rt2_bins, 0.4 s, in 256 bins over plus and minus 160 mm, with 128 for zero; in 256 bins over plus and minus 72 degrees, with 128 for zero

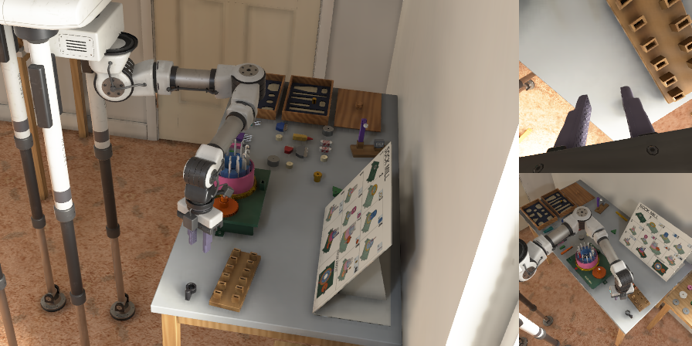R 547 -310 96, 0 0 -100, 88 -48 0, 36. Base. Camera 841 -1561 1272, -10 80 -59, 99 16 5

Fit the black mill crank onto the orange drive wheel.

0 122 78 102 128 128 145 171 128 128 128
